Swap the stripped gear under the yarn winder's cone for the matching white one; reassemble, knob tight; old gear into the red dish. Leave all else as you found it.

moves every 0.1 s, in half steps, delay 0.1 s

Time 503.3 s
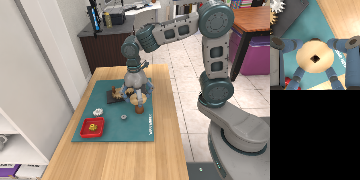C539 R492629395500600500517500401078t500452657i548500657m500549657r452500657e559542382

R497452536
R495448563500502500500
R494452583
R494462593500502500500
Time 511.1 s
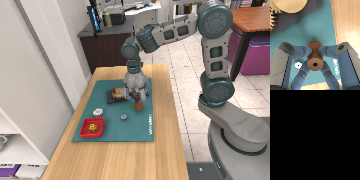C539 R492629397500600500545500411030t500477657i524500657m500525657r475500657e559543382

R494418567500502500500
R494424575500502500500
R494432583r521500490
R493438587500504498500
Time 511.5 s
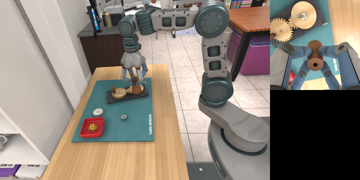C539 R491612411500600500543500410030t500477657i524500657m500525657r475500657e559543385

R493450589
R492466584502502500500
R495490565502502500500
R496510540500502500500e493516531
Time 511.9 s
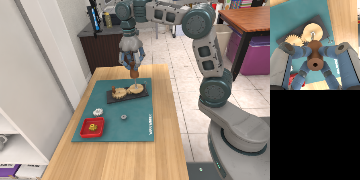C539 R489603430500600500542500409030t500477657i524500657m500525657r476500657e551547394

R498512518e498512524
R501504506e503504511
Re502498500
hold
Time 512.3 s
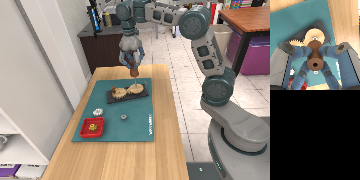C539 R489604433500600500541500409030t500477657i524500657m500525657r476500657e551548397

hold
R500514502e508512518
R500528500e516526535
R501532502e513528530
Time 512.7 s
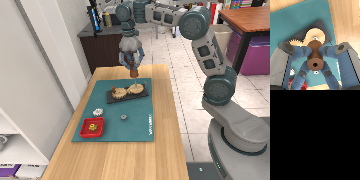C539 R489607433500600500541500409030t500477657i524500657m500525657r476500657e552551401

R502528499e512522517
hold
hold
R500506502
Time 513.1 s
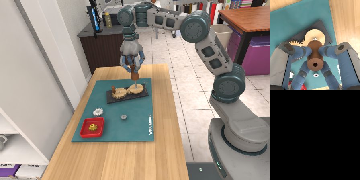C539 R489610433500600500541500409029t500477657i524500657m500525657r476500657e554554403

hold
R500502500
R500522500500494500500
R500546500500488500500
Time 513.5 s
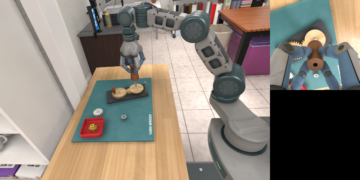C539 R489611433500600500542500409029t500477657i524500657m500525657r475500657e554554403

R502560500500490500500e507562522
R500564500
R500552500
R500536500
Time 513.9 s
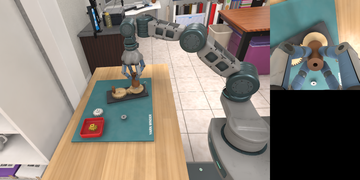C539 R489625433501600500547500412029t500477657i524500657m500525657r475500657e555569407

R500516500500506502500
R500506500500514502500
R500504498500518500500
R500504500500518500500
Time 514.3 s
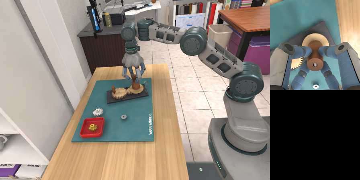C539 R489626433500600500539500408029t500477657i524500657m500525657r475500657e555570407

R500506500500506500500t500513495i477500488r521500489
R500504500500494500500
R500502500
hold
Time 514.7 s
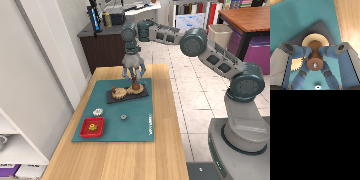C539 R489628433500600500539500408030t500477657i524500657m500525657r475500657e555571407

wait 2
R500500500
R500504500t500510496i483500492m500483493r516500493
Rt500504499i494500498m500494498r506500498
Rt500499500i501500500m500501500r499500500
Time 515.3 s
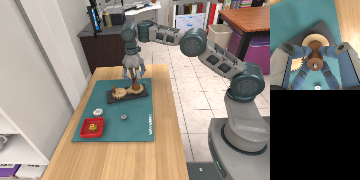C539 R489628433500600500539500408030t500477657i524500657m500525657r475500657e555571407

Rt500497500i503500500m500503500r497500500
Rt500495500i505500500m500505500r495500500
Rt500488500i511500500m500511500r489500500
Rt500490500i509500500m500509500
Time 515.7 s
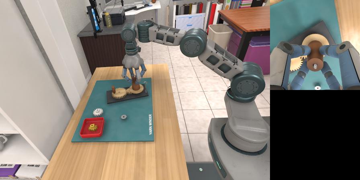C539 R489628433500600500539500408041t500470657i530500658m500531657r470500657e555572407

Rt500494500i506500500m500505500r494500500
Rr499500500
hold
R500496500
R500476500
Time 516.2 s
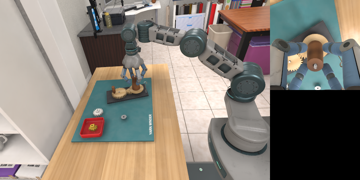C539 R489628433500600500539500408053t500464657i535500658m500536657r465500657e555571407

R500454500
R500442500
R500442500t500505500i495500500m500495500r504500500
R500442500
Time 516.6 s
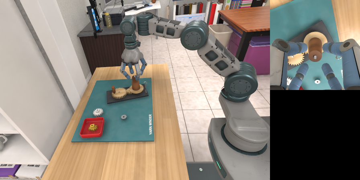C539 R489617433500600500539500408051t500465657i535500658m500535657r465500657e555560406

R499446498t500505500i495500500r504500500
R499466498t500504500i496500500m500496500r504500500
Rt500503499i496500499m500496499r503500499
R501496502t500507497i488500495m500489496r511500496
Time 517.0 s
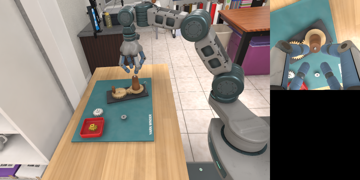C539 R489610433500600500539500408040t500471657i529500657m500530657r470500657e554553403

Rt500503499i496500499m500497499r503500499
Rt500506498i490500496m500491497r510500497
Rt500497502i504500502m500503502r496500502
R496502499i506500502m500504502
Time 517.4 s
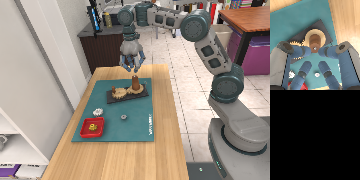C539 R489609433500600500539500408028t500476655i521500655m500523655r477500655e554553403

R490504491500502500500r494500503
R478508480498506500500
R468514470498508500500e471490476
R458518459498510501500e470490472
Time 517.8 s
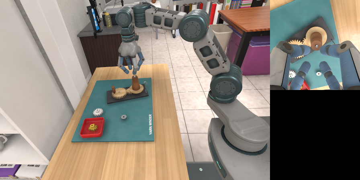C539 R486611430500600499536499407037t500472657i528500657m500528657r472500657e552553402

R453522448498514501500e465490465
R451524439498516500500e461486456
R449530428500516500500e459486447
R454532419500518500500e463486440
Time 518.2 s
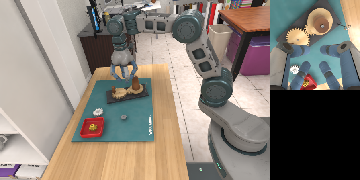C539 R476616418499600497527498404037t500472657i529500657m500528657r471500658e544550394

R461532413500518500500e467486432
R467534408500518500500e470484427
R477534408502518499500e477486426
R487532410502518499500e482488428
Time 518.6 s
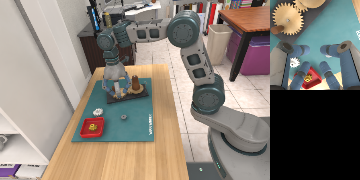C539 R467624397499600498512498401037t500472657i529500657m500528657r471500658e536547377

R493530416502516499500e490490430
R499528426502514499500e495490437
R505524437502510499500e499492446
R508518450502508500500e503494455
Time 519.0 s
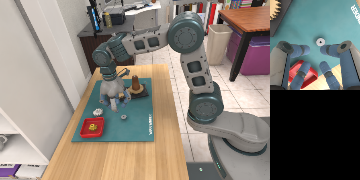C539 R467631381500600499501499400037t500472657i529500657m500528657r471500658e534545364

R506512465502506500500e504496468
R503506480e500498482
hold
R500500500
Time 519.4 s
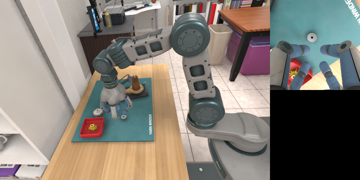C539 R468632376500600500498500400037t500472657i529500657m500528657r471500658e534544359

hold
hold
R505488505
R509478514
R514482526500502500500
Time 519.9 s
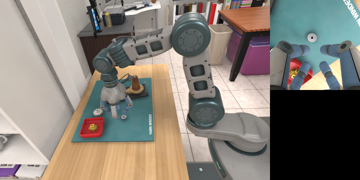C539 R469630377500600500498500400037t500472657i529500657m500528657r471500658e536544359

R517496533
R514512526
R508520516
R504516507
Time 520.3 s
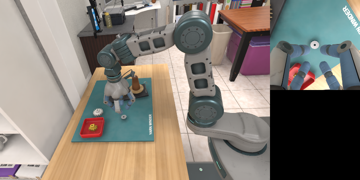C539 R472631383500600500497500400037t500472657i529500657m500528657r471500658e537543361

hold
R500500500
hold
hold
R500504500500510500500
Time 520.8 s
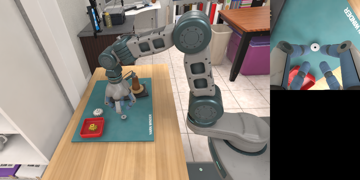C539 R472632383500600500498500400037t500472657i529500657m500528657r471500658e537543362

R500508500500520500500
R500514500500526500500
R500520500500524500500
R500536500500514500500
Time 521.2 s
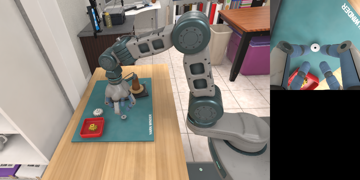C539 R472635383500600500483500401037t500472657i529500657m500528657r471500658e536544361

R500548500
R500548500
R500540500500500500500
R502530500
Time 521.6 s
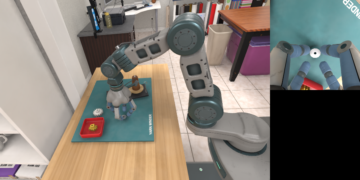C539 R472643383500600500479500402037t500472657i529500657m500528657r471500658e533545362

R500522500
R500512500
hold
hold
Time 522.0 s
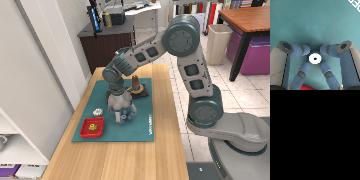C539 R472648383500600500479500402037t500472657i529500657m500528657r471500658e531546363

Rt500505500i495500500m500496500r505500500
Ri491500500
Rt500505500i496500500r506500500
Rt500505500i496500500m500496500r506500500
Ri497500500m500496500
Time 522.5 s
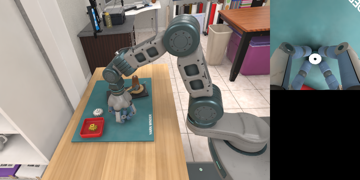C539 R472648383500600500479500402029t500477657i523500657m500525657r476500658e531546363

Rm500496500
Rt500503498i496500498m500496498r505500497
Rt500508495i488500494m500489494r513500493
Rt500513493i481500490m500482490r520500489
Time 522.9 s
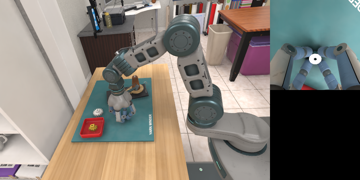C539 R472648383500600500479500402024t500479657i522500657m500522657r479500658e531546363

Ri481500490m500481490r521500489
Ri481500490
hold
hold
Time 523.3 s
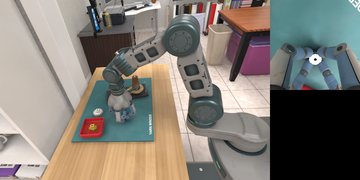C539 R472648383500600500479500402021t500481656i520500656m500521656r480500657e531546363

R502476507500498500500t500510496i484500492m500485493r516500492
R506450518500496500500t500507497i487500494m500488495r513500494
R513430538500494500500
R519424556500494500500t500508496i486500493m500487494r515500493
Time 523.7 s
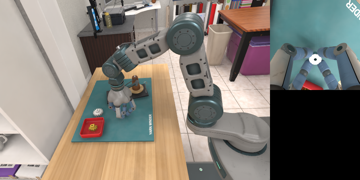C539 R473639387500600500482500402022t500481656i520500657m500521656r480500657e535544364

R524428572500494500500t500510495i484500492m500484492r517500491
R526434578500492500500t500511495i482500491m500482491r519500491
R527440583500492500500t500512495i481500490m500481490r520500490
R529446585500492498500
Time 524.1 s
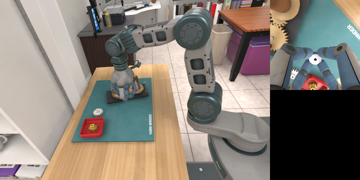C539 R479624403499600500487500401021t500481656i520500656m500521656r480500657e541543370

R532452590500492498500
R531458592500492500500
R531466592500492500500
R530478588500492500500
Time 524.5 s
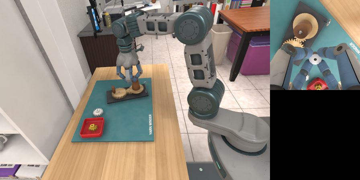C539 R486615423500600500493500400021t500481657i520500656m500521656r480500657e543544379

R521498565500492500500
R513512540500494500500
R504510517
R501504504
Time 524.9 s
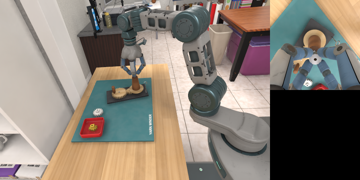C539 R489616433500600499498499400021t500481657i520500656m500521656r480500657e543546385

Rt500507496i487500493m500488494r513500493
hold
hold
R500506500i487500494
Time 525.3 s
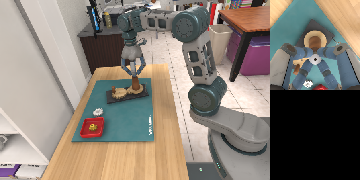C539 R489616433500600500497500400022t500480656i520500656m500521656r480500657e543546385

R500512500
R500514500
R500512500
hold
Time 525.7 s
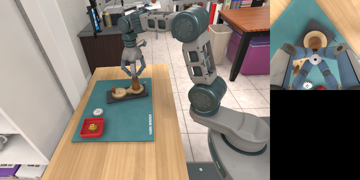C539 R489619433500600500497500400022t500480656i520500656m500521656r480500657e543546385

Rt500508497i486500493m500487494r514500494
Rt500510496i484500492m500485493r516500492
Rt500511495i482500491m500483491r518500491
R500504500500506500500t500512495i481500490m500482491r520500490
R500504500500542500500
R500502500500582500500
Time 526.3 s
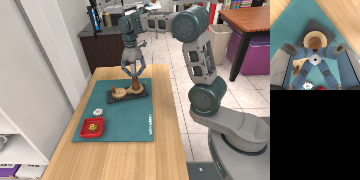C539 R489619433500600500496500400021t500481656i520500656m500521656r480500657e543546385

R500502500500602500500
R500504500500606500500
R498504500500608500500
R498502500500608500500
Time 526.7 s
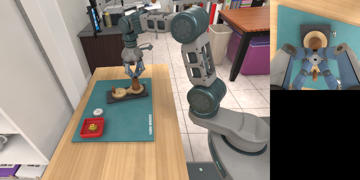C539 R489619433499600500435500424021t500481657i520500656m500521656r480500657e541546383

R498502500498606500500
R498504500498606500500
R498502500500606500500
R498502500500608500500
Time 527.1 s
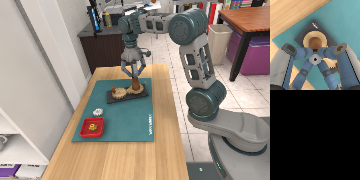C539 R489619433500600500400500501021t500481657i520500656m500521656r480500657e539546381

R498502500500608500500
R498502500500606500500
R498502501500606500500
R498502501500606500500
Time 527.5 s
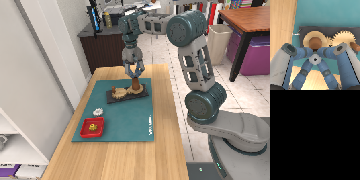C539 R489619433500600500429500571021t500481657i520500656m500521656r480500657e537547379

R498502501500606500500
R498502501500608500500
R500502502500608500500
R500502502502606500500
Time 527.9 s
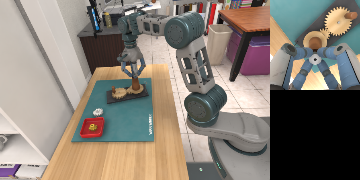C539 R489619433500600500500500600021t500481657i520500656m500521656r480500657e535548378

R500502502502606500500
R500502502500606500500
R500502502500606500500
R500502502500606500500
